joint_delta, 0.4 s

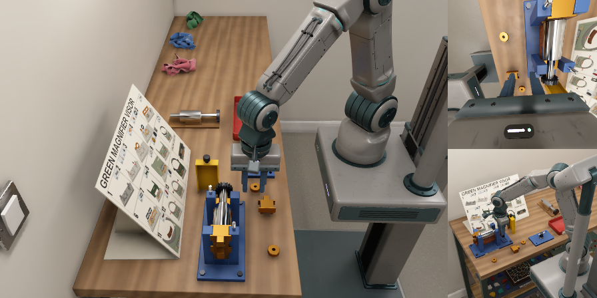R joints -34 15 5 114 -2 51 -51, 398 268 1019, 0 0 -100, 100 1 0, 30. Torso joints 525. Base. Camera 431 913 1684, 4 -76 -65, -100 -4 -2

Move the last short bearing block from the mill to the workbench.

R460598516286487615555500 B500500500
